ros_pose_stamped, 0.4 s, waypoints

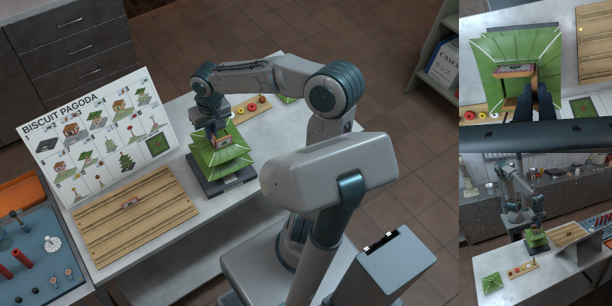R 449 69 198, 0 0 -100, 8 100 0, 7. Base. Camera -240 425 1195, 49 -30 -82, -53 -85 -1
pose: {position: {x: 0.4489, y: 0.0692, z: 0.1979}, orientation: {x: -0.039, y: -0.999, z: 0.001, w: 0.000}}
gripper: {position: 0.0068}
base: {forward: 0.0000, left: 0.0000, turn_left: 0.000}

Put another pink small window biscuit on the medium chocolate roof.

pose: {position: {x: 0.4486, y: 0.0681, z: 0.1891}, orientation: {x: -0.039, y: -0.999, z: 0.001, w: 0.000}}
gripper: {position: 0.0078}
base: {forward: 0.0000, left: -0.0001, turn_left: 0.000}
